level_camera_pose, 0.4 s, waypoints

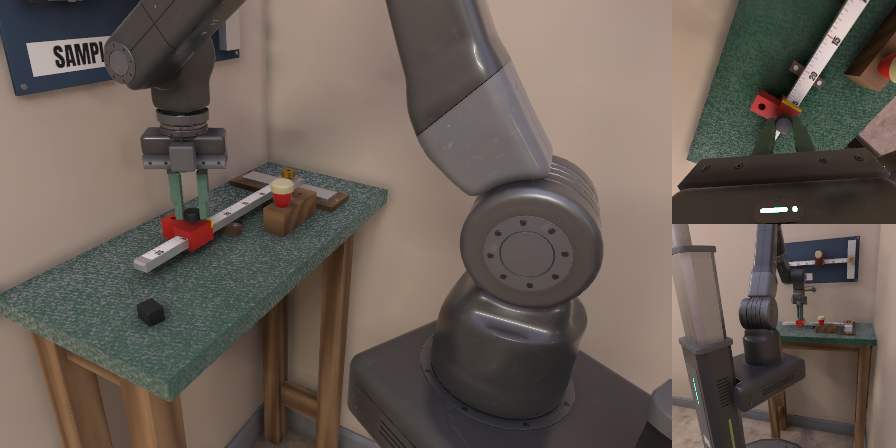R -201 323 665, 0 100 0, 99 0 14, 24. Base. Camera 1241, 2 45 89, 100 -5 0
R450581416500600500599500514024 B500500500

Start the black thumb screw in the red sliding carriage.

R450581416500600500571500430013
